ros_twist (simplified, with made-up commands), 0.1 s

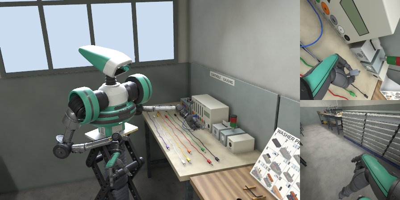R 277 -196 91, 60 0 -80, -1 -100 -1, 72, tips 15 -12 123, 15 106 124, 6 43 74, -10 40 66, -22 39 60. L 247 598 90, 92 -32 -22, -4 -65 76, 5, tips 15 -33 124, 16 -60 125, 7 -45 63, -10 -43 55, -22 -42 50. Base. Camera 1170 -859 850, -67 68 -30, 72 69 -5

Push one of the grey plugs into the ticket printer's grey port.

right_twist: {linear: {x: 0.000, y: 0.000, z: 0.000}, angular: {x: 0.00, y: 0.00, z: 0.00}}
right_gripper: {position: 0.071}
right_thumb: {thumb_x: 0.000, thumb_y: 0.000, thumb_z: 0.000}
right_index: {index_x: 0.000, index_y: 0.000, index_z: 0.000}
right_middle: {middle_x: 0.000, middle_y: 0.000, middle_z: 0.000}
right_ring: {ring_x: 0.000, ring_y: 0.000, ring_z: 0.000}
right_little: {little_x: 0.000, little_y: 0.000, little_z: 0.000}
left_twist: {linear: {x: 0.021, y: -0.003, z: 0.014}, angular: {x: -0.57, y: -0.14, z: 0.42}}
left_gripper: {position: 0.000}
left_thumb: {thumb_x: 0.000, thumb_y: 0.000, thumb_z: 0.000}
left_index: {index_x: 0.000, index_y: 0.000, index_z: 0.000}
left_middle: {middle_x: 0.000, middle_y: 0.000, middle_z: 0.000}
left_ring: {ring_x: 0.000, ring_y: 0.000, ring_z: 0.000}
left_little: {little_x: 0.000, little_y: 0.000, little_z: 0.000}
cmd_vel: {linear: {x: 0.000, y: 0.000}, angular: {z: 0.00}}
